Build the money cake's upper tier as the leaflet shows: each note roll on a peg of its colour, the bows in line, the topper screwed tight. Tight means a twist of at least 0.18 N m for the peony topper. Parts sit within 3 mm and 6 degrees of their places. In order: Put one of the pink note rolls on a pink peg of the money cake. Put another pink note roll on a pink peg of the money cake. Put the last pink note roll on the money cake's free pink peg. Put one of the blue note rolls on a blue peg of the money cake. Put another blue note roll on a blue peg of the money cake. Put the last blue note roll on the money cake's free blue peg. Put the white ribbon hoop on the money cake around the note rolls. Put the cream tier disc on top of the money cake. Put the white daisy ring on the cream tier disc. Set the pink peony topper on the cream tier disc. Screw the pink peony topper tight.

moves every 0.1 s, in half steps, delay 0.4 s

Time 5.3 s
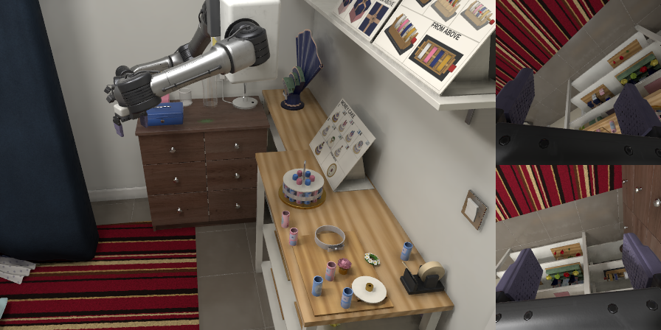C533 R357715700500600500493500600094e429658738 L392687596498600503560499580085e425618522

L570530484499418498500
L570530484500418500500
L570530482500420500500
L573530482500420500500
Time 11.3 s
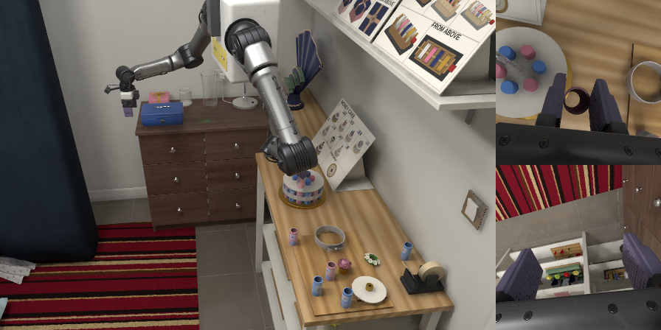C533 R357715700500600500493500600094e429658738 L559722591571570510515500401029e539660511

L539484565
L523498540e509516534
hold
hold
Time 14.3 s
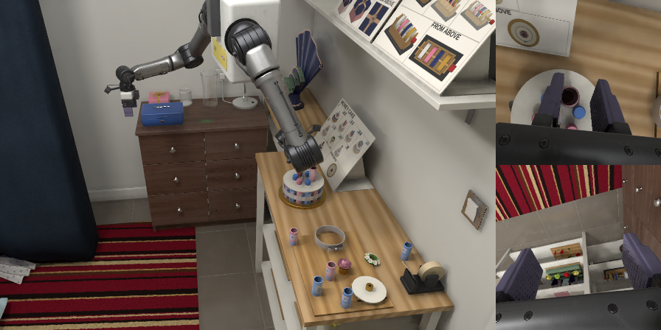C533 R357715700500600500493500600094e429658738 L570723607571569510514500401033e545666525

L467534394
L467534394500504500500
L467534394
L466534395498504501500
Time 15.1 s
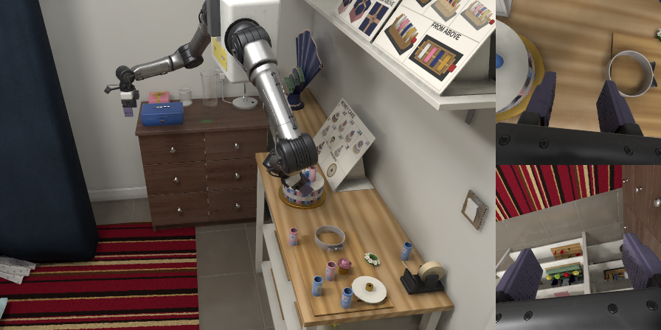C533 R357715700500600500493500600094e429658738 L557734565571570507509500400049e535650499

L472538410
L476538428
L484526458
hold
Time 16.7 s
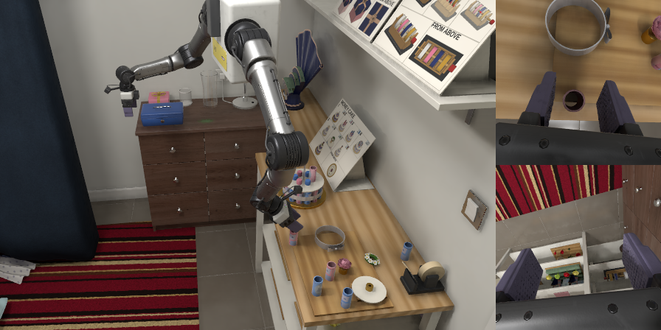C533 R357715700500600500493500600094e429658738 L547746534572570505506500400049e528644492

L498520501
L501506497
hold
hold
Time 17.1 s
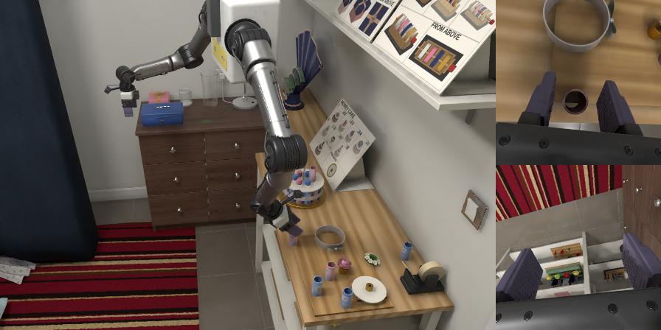C533 R357715700500600500493500600094e429658738 L547753534572569504505500400045e527649495

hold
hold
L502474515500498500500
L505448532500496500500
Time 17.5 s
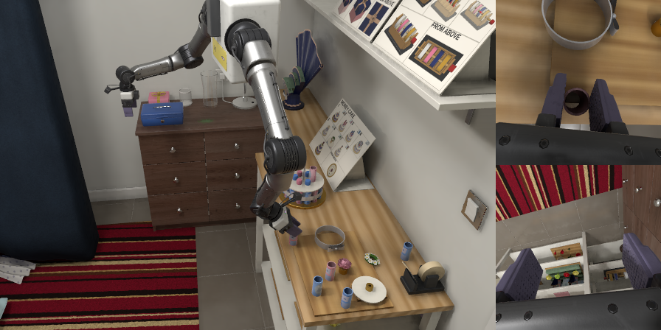C533 R357715700500600500493500600094e429658738 L547754534572569504505500400029e527650496

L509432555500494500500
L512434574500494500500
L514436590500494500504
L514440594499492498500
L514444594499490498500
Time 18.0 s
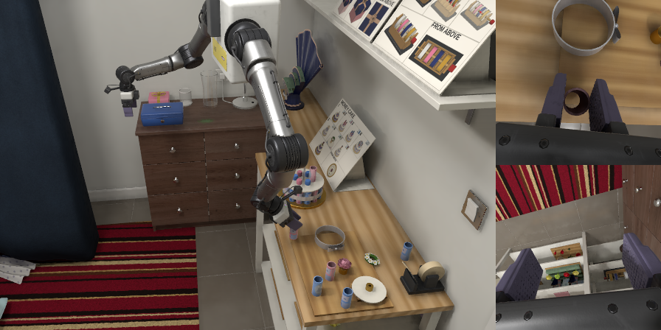C533 R357715700500600500493500600094e429658738 L548745540571570506508500400029e529645494

L515448596502492499500
L516448598502492499504e510524524
L514448599500492500500
L511448598500492500500
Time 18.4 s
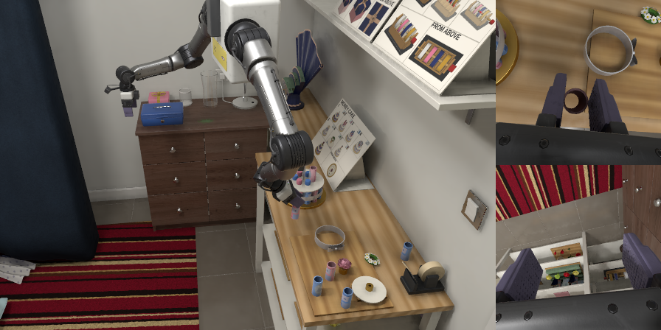C533 R357715700500600500493500600094e429658738 L550733558571570509513499401029e532646495

L514448599500492500500
L515448596500490500500
L513450597500490500500
L513450597502492499500
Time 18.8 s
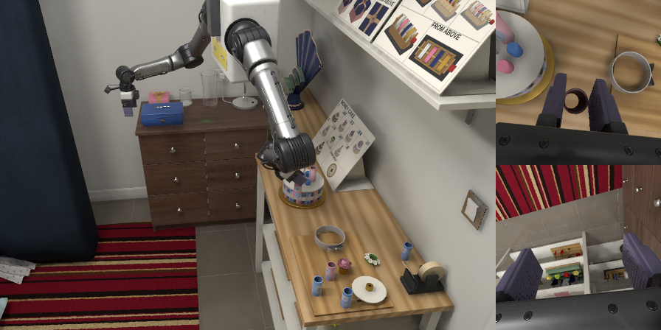C533 R357715700500600500493500600094e429658738 L553722578571570513518500402029e535652501

L515454600502492499500
L516460602500492500500
L515472600500492500500e523544582
L510500584500492500500e512538572
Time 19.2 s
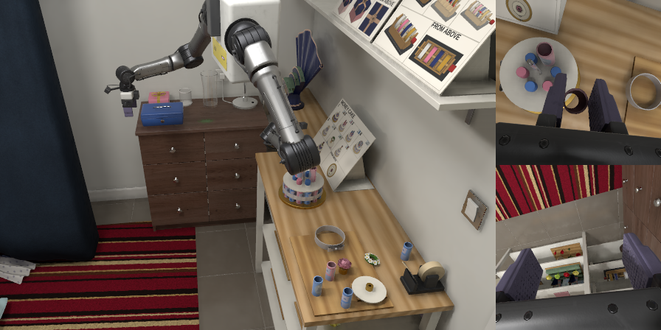C533 R357715700500600500493500600094e429658738 L556712598570570517525500403029e540660512

L507524563e504528554
L504524535502496499500
hold
hold
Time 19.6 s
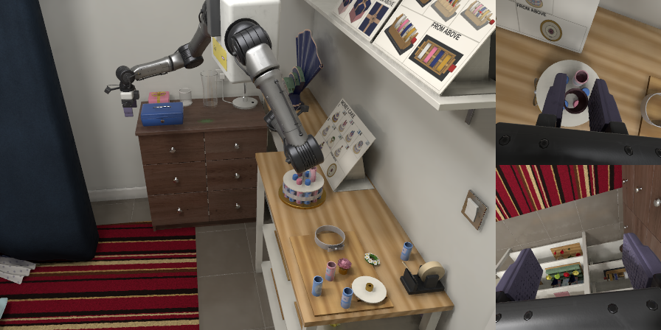C533 R357715700500600500493500600094e429658738 L559707618569570521530500405029e545668528

hold
hold
hold
L502526499
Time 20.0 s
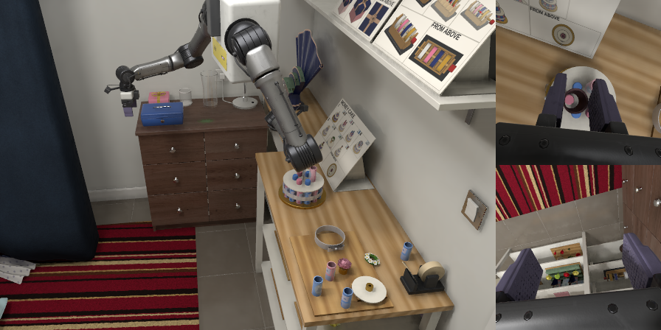C533 R357715700500600500493500600094e429658738 L560710622569569523532500405029e545670532

L503552498
L502568499
L499566498
L497566499
L498562501
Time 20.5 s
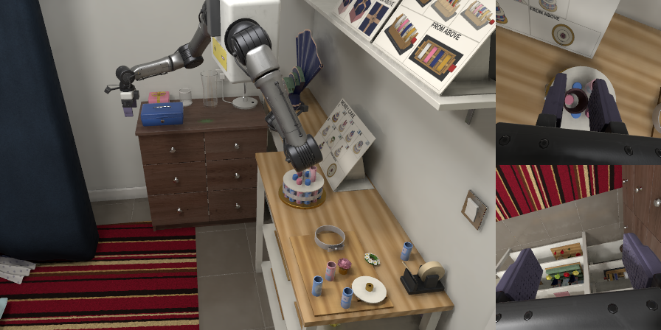C533 R357715700500600500493500600094e429658738 L560713622569569523532500405029e545670532

L500550500
L500536500498500501500
L499528498
L500524500498500501515e489508504
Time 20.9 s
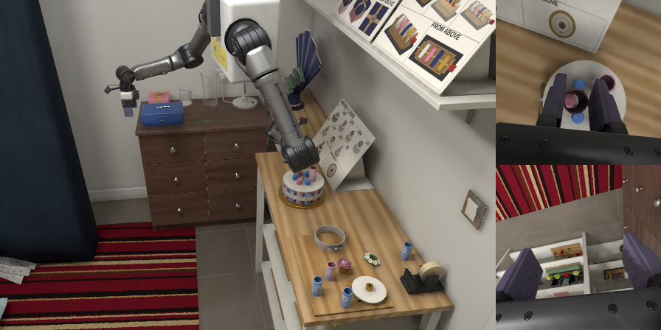C533 R357715700500600500493500600094e429658738 L560727622569569523532500405029e542673534

L499518498500500500505
L501518497
hold
hold
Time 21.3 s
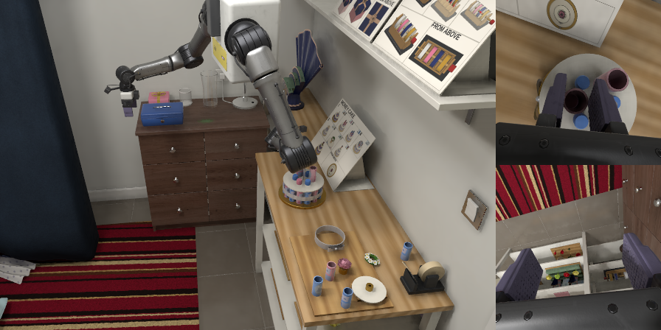C533 R357715700500600500493500600094e429658738 L560733622569569523532500405029e541674536

L502500499
hold
hold
hold
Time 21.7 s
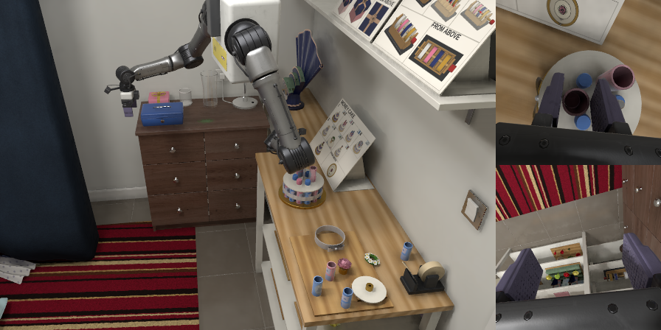C533 R357715700500600500493500600094e429658738 L560736622568569523532500405034e540674536

hold
hold
L501498497
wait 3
L501466497
L501432497
L502402496
L501394490500502500500
L504400467500506500500
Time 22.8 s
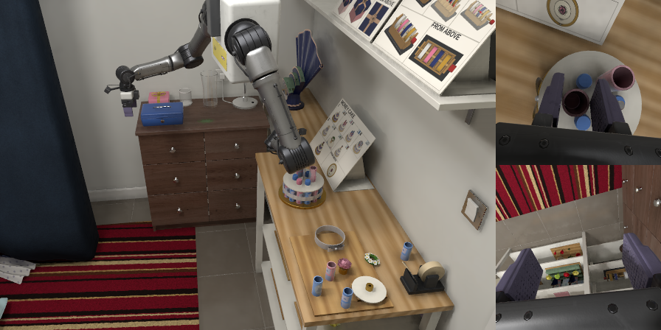C533 R357715700500600500493500600094e429658738 L560736622568569523532500405033e541674535

L507420438500510500516
L510462408500514500500e492460423
L513500392500516500500e480454414
L512524386500518500500
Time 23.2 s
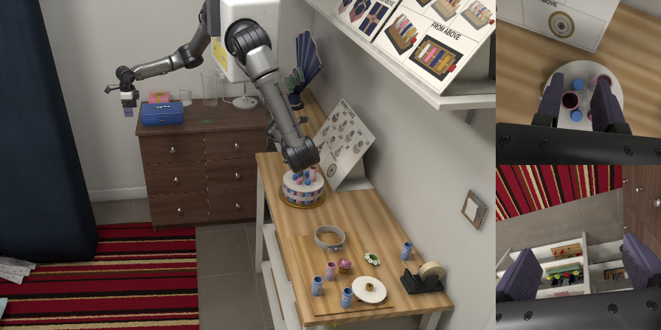C533 R357715700500600500493500600094e429658738 L560716620569569522531500405034e545669530

L513532385499518498500
L514534387499518498500
L513534388500518500500
L513534388500518500500
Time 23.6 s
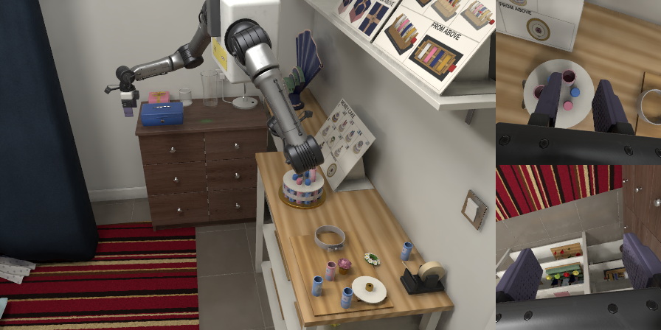C533 R357715700500600500493500600094e429658738 L562710601570569516521500402047e542660513

L513534388500516500500
L513534388500516500500
L513534388500518500500
L513534388500518500500
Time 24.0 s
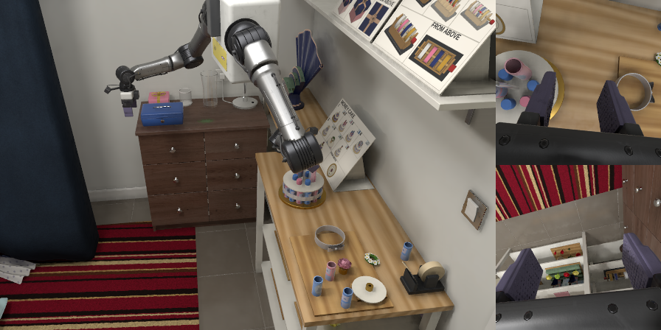C533 R357715700500600500493500600094e429658738 L565717578572569507509500400050e539649501

L513534388500516500500
L513532388499516498500
L510534387497518499500e486474480
L511534389500518500500e485478483
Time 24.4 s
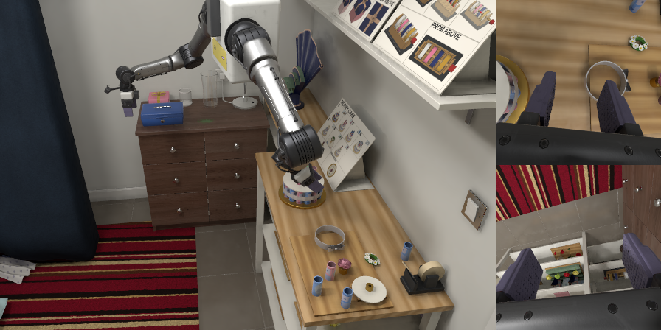C533 R357715700500600500493500600094e429658738 L567724555572569498497500400050e536639493

L513534388500518500500
L513532388500518500500
L511534389498518501500
L511536389500516500500
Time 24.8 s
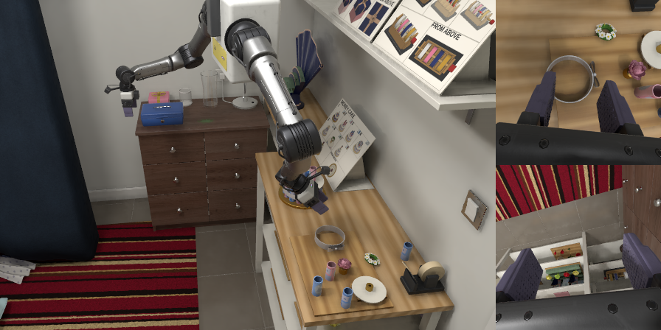C533 R357715700500600500493500600094e429658738 L570731532572568489485500401050e534633488

L510538392500516500500
L508540404500514500500
L508540423498512501500
L504526456498508501500
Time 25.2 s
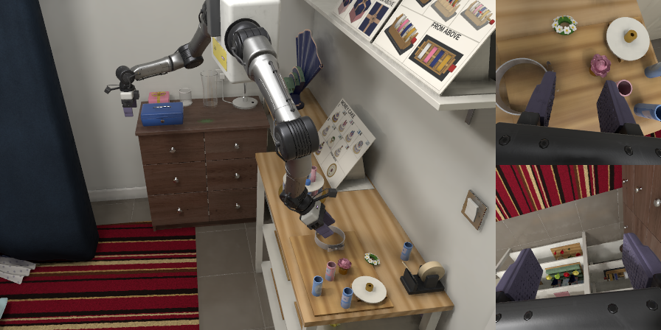C533 R357715700500600500493500600094e429658738 L572738509570568480472500404050e533631487

hold
L500500500
hold
hold
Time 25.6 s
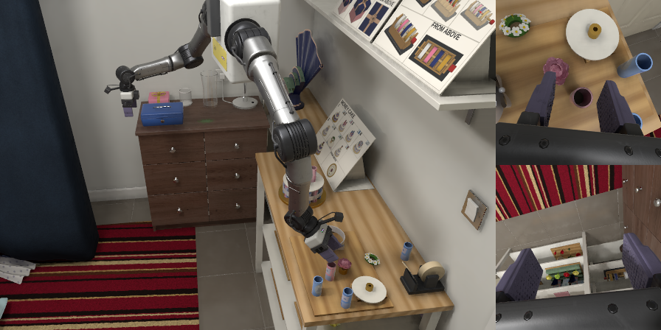C533 R357715700500600500493500600094e429658738 L574746491568568474464500407050e532635489

hold
hold
L499500503
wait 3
L502526499
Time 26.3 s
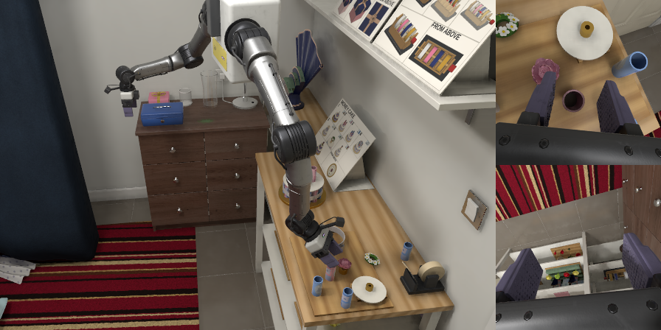C533 R357715700500600500493500600094e429658738 L574746490568568473463500407050e532635489

L502548499500500500473
L499544503
L498520501
hold
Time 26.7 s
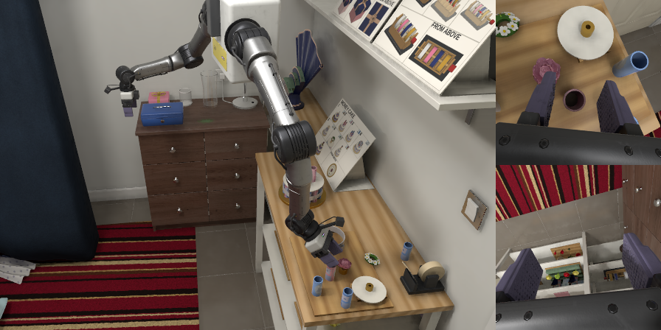C533 R357715700500600500493500600094e429658738 L574747490568568473463500407050e532636489

L499502498
hold
hold
hold
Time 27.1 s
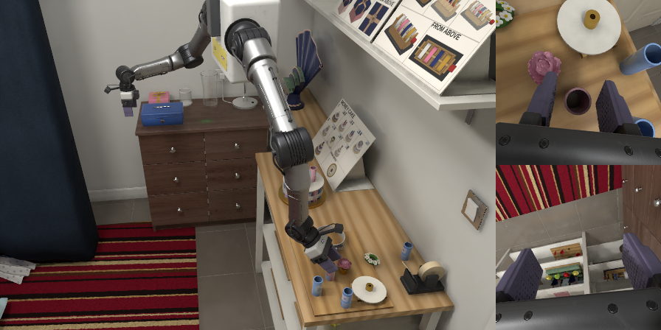C533 R357715700500600500493500600094e429658738 L574754490568568473463500407039e531642492

L500502500500500500492
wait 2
L498474515500498500500
L494448534500492500500
L492436561500486500500
L488444586500480500500
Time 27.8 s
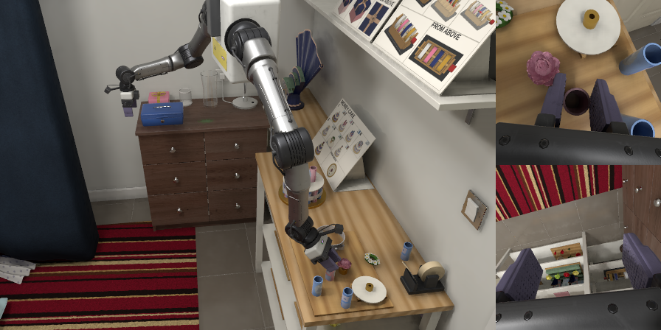C533 R357715700500600500493500600094e429658738 L574754490568568473463500407030e531642492

L487456608502478499500e499482491
L486466613502476499500e496498498
L484474614500476500500
L485476616500474500500
